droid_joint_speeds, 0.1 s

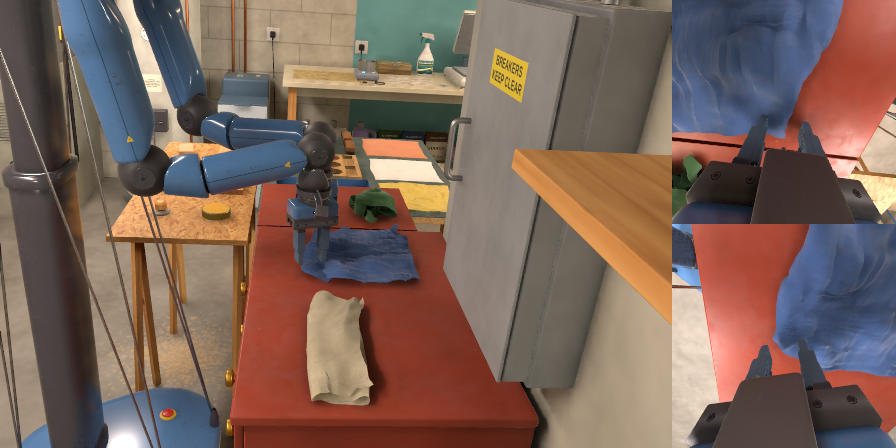R joints -8 6 97 0 -103 -101, 466 -163 963, 0 0 -100, 95 33 0, 39. L joints -25 14 82 0 -96 -67, 481 26 938, 0 1 -100, -100 5 0, 45. Torso joints 844. Base. Camera 418 -1292 1530, 8 91 -40, 100 -6 6

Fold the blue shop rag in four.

[0.07, -0.01, 0.02, 0.01, -0.03, -0.69, 0.61, 0.00, 0.00, 0.00, 0.00, 0.00, 0.00, 0.52, 0.000, 0.000, 0.000, 0.00]
